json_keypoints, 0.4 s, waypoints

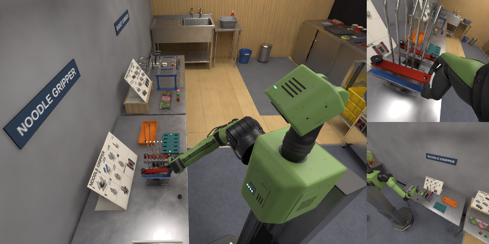R 269 -521 936, 24 -10 -96, -38 -93 0, 13, tips 18 27 107, 17 66 108, 7 44 63, -10 42 56. Base. Camera 437 226 1973, -26 -71 -65, -93 36 -2
{"arm": {"points": [239.2, -509.1, 1051.4, 274.8, -505.9, 935.6, 262.3, -536.5, 935.7], "thumb": [17.6, 27.0, 106.8], "index": [17.4, 65.5, 107.7], "middle": [6.7, 44.4, 62.9], "ring": [-9.9, 42.4, 56.4]}, "base": [0.0, 0.0, 0.000]}

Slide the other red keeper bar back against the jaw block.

{"arm": {"points": [236.7, -513.7, 1050.8, 270.8, -516.0, 935.3, 263.6, -534.7, 935.3], "thumb": [18.3, 38.4, 101.9], "index": [19.7, 53.6, 102.1], "middle": [6.7, 44.4, 62.8], "ring": [-9.8, 41.6, 56.9]}}
